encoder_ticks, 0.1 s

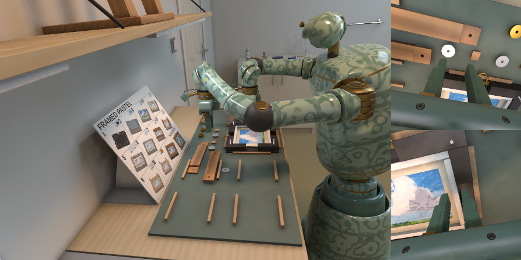R joints 108 15 -83 107 -126 118 51, 445 -4 63, 1 1 -100, 2 -100 -1, 19. L joints 104 27 -70 80 139 -140 -75, 596 159 101, -1 0 -100, -2 -100 0, 30. Torso joints 191. Base. Camera 414 1149 531, 22 -89 -40, -98 -19 -10
3280,2216,1102,3260,617,3393,2629,19,3232,2352,1250,2960,3635,455,1198,30,191,0,0,2048

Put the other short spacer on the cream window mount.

3320,2251,1115,3294,657,3401,2533,19,3227,2395,1257,2973,3647,440,1178,30,192,0,0,2048
